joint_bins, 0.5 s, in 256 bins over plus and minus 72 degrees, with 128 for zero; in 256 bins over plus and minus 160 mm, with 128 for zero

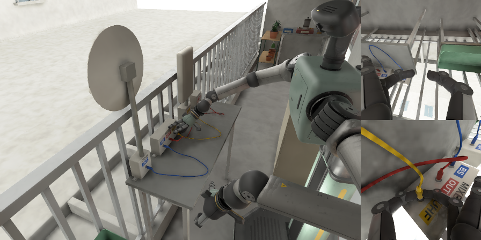R joints 45 48 -65 86 -25 -9 34, 684 -181 42, 62 49 -62, 14 71 69, 7, tips 0 -16 129, 23 103 128, 0 9 132, -23 104 128. L joints 108 100 -114 125 -56 0 5, 442 400 169, 43 -29 -86, 34 93 -14, 22, tips 0 21 129, 23 -101 131, 0 -19 131, -23 -103 129. Torso joints 759. Base. Camera 386 882 866, 21 -81 -55, -97 -23 -3

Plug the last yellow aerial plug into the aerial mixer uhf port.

128 130 124 133 132 126 130 19 128 116 134 128 128 128 128 147 140 128 128 128 128 128 128 128 128 128 128 45 128 128 128 128 128 128 128 128 128 128 128 128 127 128 128 128
